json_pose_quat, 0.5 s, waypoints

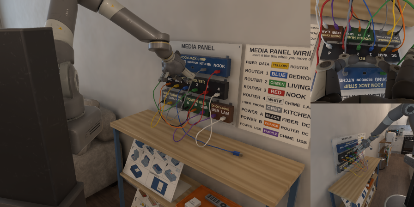R 612 -320 295, 63 -29 -72, 45 89 3, 17, tips 0 -21 158, 30 125 157, 0 19 161, -30 125 157. Base. Camera -561 -465 582, 92 23 -33, 23 -97 -3
{"arm": {"position": [0.612, -0.320, 0.295], "rotation": [0.368, 0.222, 0.900, -0.072], "gripper": 0.017, "thumb": [0.000, -0.021, 0.158], "index": [0.030, 0.125, 0.157], "middle": [0.000, 0.019, 0.161], "ring": [-0.030, 0.125, 0.157]}, "base": [0.000, 0.000, 0.000]}

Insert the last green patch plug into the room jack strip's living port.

{"arm": {"position": [0.661, -0.357, 0.245], "ring": [-0.030, 0.125, 0.158]}}
